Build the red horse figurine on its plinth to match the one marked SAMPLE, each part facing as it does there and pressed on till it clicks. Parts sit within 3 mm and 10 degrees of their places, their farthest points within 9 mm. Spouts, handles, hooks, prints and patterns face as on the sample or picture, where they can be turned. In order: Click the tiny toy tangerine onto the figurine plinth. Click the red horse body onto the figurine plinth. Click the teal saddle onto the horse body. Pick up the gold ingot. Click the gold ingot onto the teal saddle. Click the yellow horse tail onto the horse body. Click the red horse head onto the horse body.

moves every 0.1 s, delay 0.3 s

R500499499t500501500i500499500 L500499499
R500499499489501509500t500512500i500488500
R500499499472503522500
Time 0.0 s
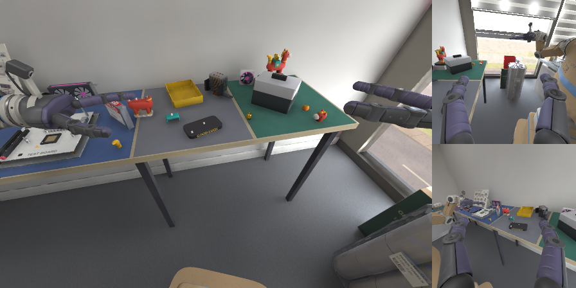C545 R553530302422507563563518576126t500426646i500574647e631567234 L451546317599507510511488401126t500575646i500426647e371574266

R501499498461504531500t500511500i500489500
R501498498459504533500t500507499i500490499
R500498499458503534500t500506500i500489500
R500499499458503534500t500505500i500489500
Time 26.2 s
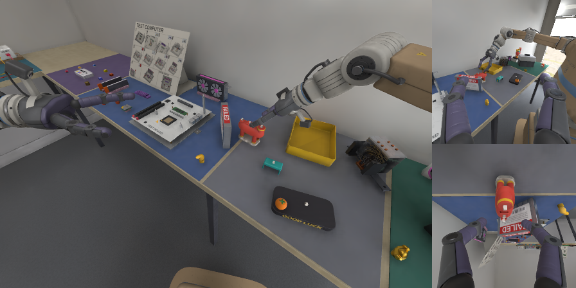C545 R536584361452577542434500425063t500460646i500540646e592527280 L451546316599507510511488401126t500575646i500426647e372574265

hold
R498507500501501501500
R495514502
R495517503500501500500
R495517503
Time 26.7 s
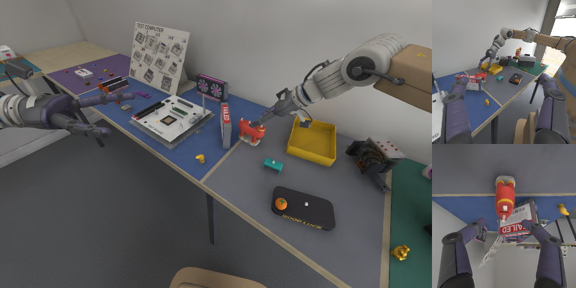C545 R535587362452576543433500426063t500460646i500540646e593529280 L451546316599507510511488401126t500575646i500426647e372574265

R496514503
R497511501
R498507500
R499504500
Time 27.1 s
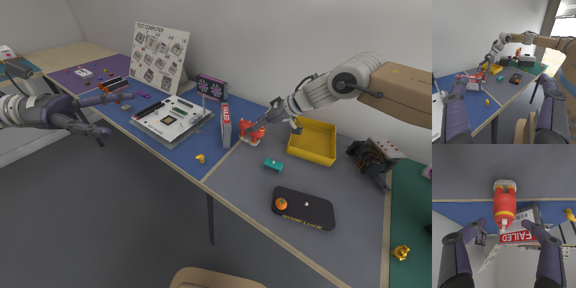C545 R533594363452577543433500426063t500460646i500540646e589533282 L451546316599507510511488401126t500575646i500426647e372574265

R500502499
hold
hold
hold
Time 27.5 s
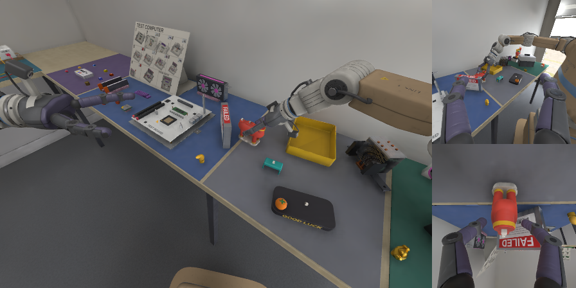C545 R532596364452576543433500426063t500460646i500540646e588535282 L451546316599507510511488401126t500575646i500426647e372574265

Rt500505500i500495500
hold
Rt500505500i500495500
Rt500505500i500495500
Rt500505500i500495500
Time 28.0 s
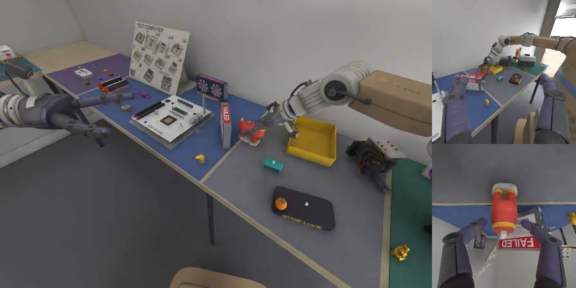C545 R532596364452576543433500426055t500464646i500536646e588535282 L451546316599507510511488401126t500575646i500426647e372574265

Rt500505500i500495500
Rt500505500i500495500
Rt500505500i500495500
Rt500502500i500495500
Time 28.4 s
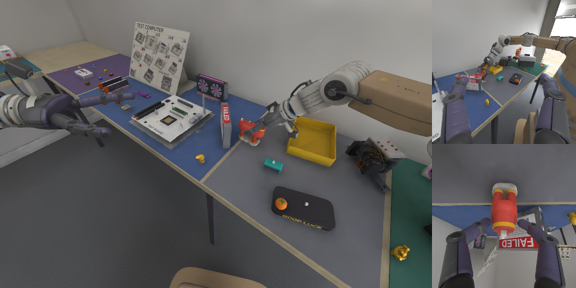C545 R532596364452576543433500426045t500470646i500531647e588535282 L451546316599507510511488401126t500575646i500426647e372574265

Rt500499500i500495500
Rt500505499i500493499
Rt500516496i500480494
Rt500526491i500469487
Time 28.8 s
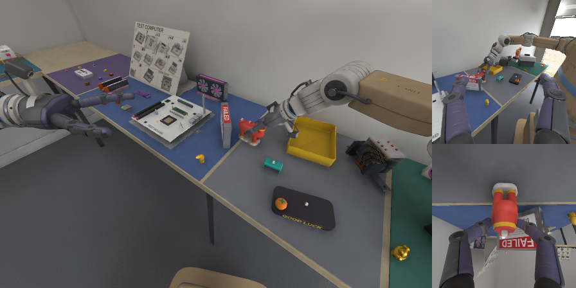C545 R532596364452576543433500426040t500470646i500527647e588535282 L451546316599507510511488401126t500575646i500426647e372574265

Rt500527489i500466484
R501495498t500527489i500464483
R502488497t500526490i500464484
R503480493501499500500
R505476488501496500500
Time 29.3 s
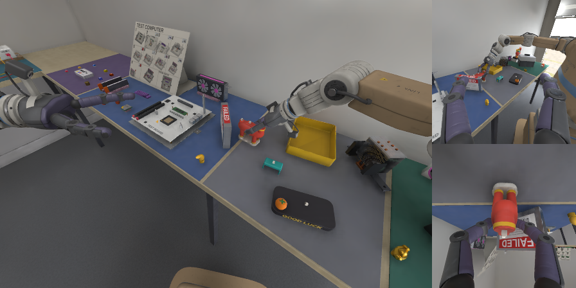C545 R532596364452577543433500426035t500474646i500526646e588535282 L451546316599507510511488401126t500575646i500426647e372574265

R509475481500495500500
R513478473499494500500
R516481465500493500500e533489484
R517485459500493501500e537491479
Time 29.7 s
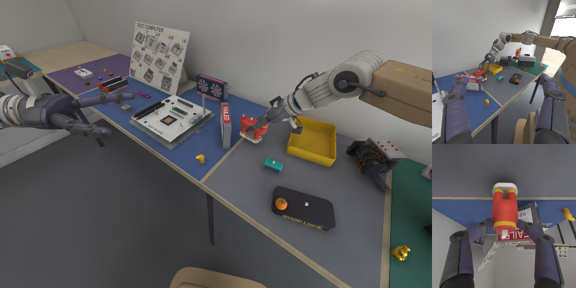C545 R534588361451576542435501424035t500474646i500526646e594530280 L451546316599507510511488401126t500575646i500426647e372574265

R519489455499493501500
R520493454499493500500
R520495454499494500500
R520498453499494500500
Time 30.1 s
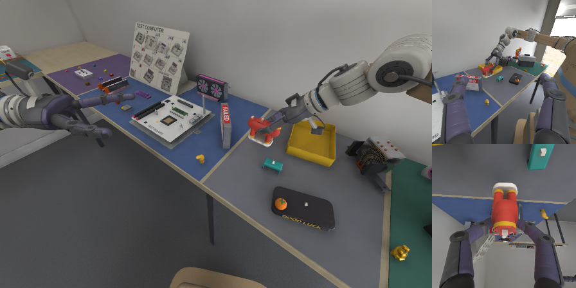C545 R540581345447576537443501418035t500474646i500526646e610526271 L451546316599507510511488401126t500575646i500426647e372574265

R520500454500493500500
R520502455500493500500
R519504457499494500500
R517506461499494501500
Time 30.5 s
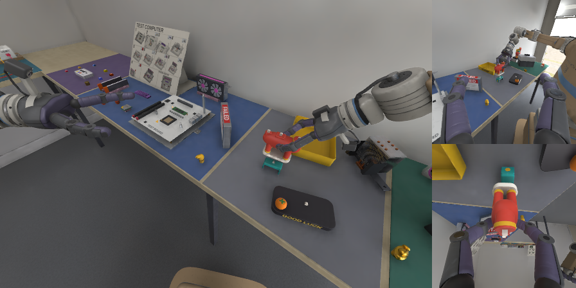C545 R548580325445577533450501413035t500474646i500526646e624527258 L451546316599507510511488401126t500575646i500426647e371574265

R514506466499494501500
R512506471499494500500
R510507477499495500500e509501483
R508508481499495500500
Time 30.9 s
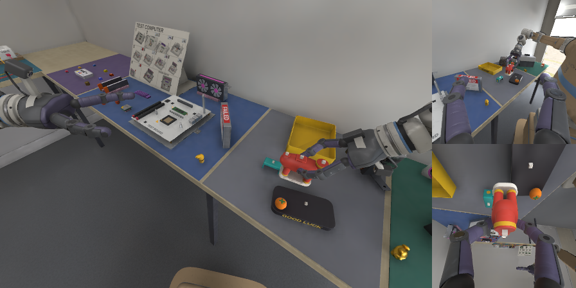C545 R556583306441576527459500409035t500474646i500526646e633530244 L451546316599507510511488401126t500575646i500426647e371574265

R505506486500496500500
R504506491
R502504495500499500500
R501501497
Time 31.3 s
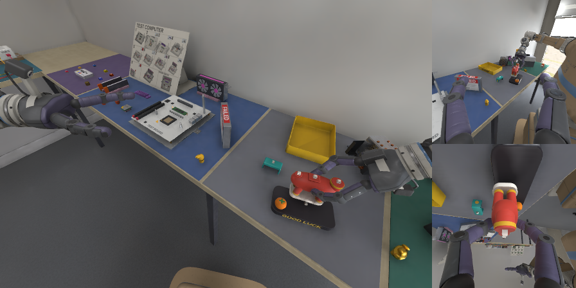C545 R560586299440576523465500406035t500474646i500526646e636531238 L451546317599507510511488401126t500575646i500426647e371574265

hold
R500499499
hold
hold
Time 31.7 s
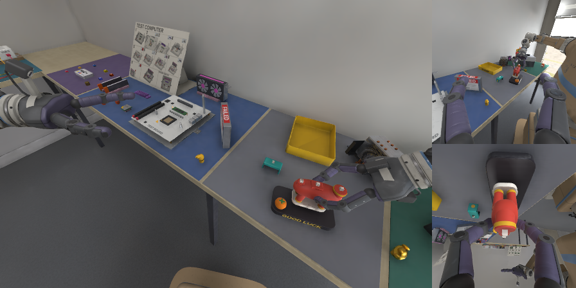C545 R560588297439576522466500406035t500474646i500526646e636532237 L451546317599507510511488401126t500575646i500426647e371574265

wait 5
R499500499499501499500
R499502499
R499502499499501500500
R500502499
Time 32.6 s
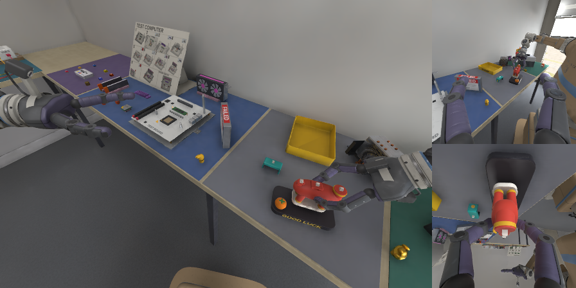C545 R560589297440577522465499406035t500474646i500526646e636532237 L451546317599507510511488401126t500575646i500426647e371574265

R501502499
R501503498
R500503498
R500503499
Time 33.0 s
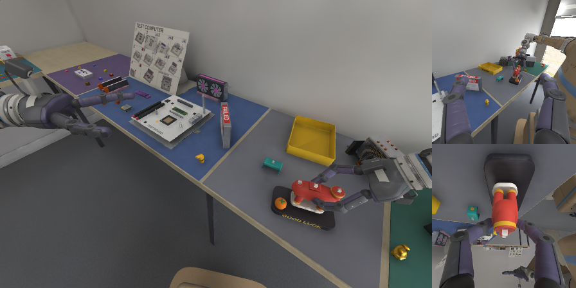C545 R560590297440577522465499406035t500474646i500526646e636533238 L451546316599507510511488401126t500575646i500426647e371574265

R500503499
R500504499
R500507499
R500509499
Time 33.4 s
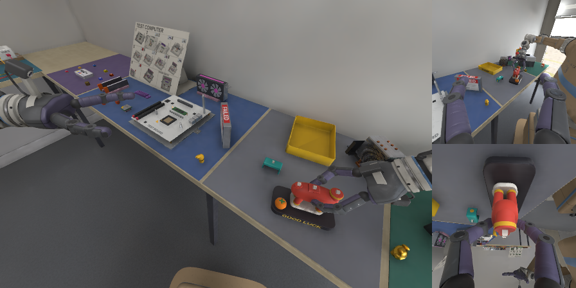C545 R560592297440577522465499406035t500474646i500526646e636533238 L451546317599507510511488401126t500575646i500426647e371574266

R500510499
R500511498
hold
R500510498
